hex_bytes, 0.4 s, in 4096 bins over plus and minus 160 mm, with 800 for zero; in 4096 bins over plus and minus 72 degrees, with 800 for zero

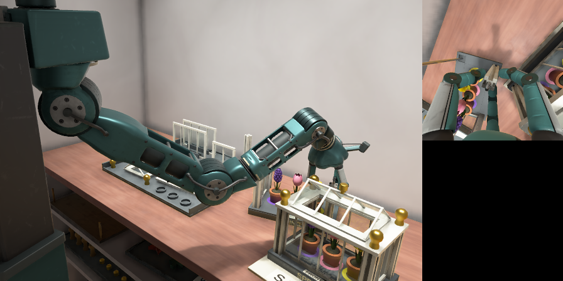R 342 442 849, 27 96 7, -62 23 -75, 29, tips 0 -23 152, 19 11 152, -20 12 152. Base. Camera 573, 1 34 94, 100 -2 0

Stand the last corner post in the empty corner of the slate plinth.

800800800800800800B9C8007CD80183D82C7FF7DE812800800800800
